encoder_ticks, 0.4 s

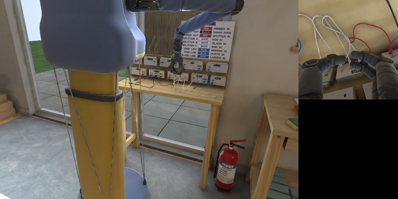R joints 91 49 -115 117 -63 -19 88, 665 -264 961, 17 1 -99, 39 92 7, 10, tips 0 -17 159, 15 16 160, -15 16 160. Torso joints 886. Camera -963 -661 1377, 86 34 -37, 38 -93 1
3082,2601,736,3380,1331,1830,3054,10,0,-17,159,15,16,160,-15,16,160,886

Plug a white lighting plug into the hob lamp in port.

3041,2579,725,3364,1367,1775,3131,10,0,-17,159,15,15,160,-15,16,160,885
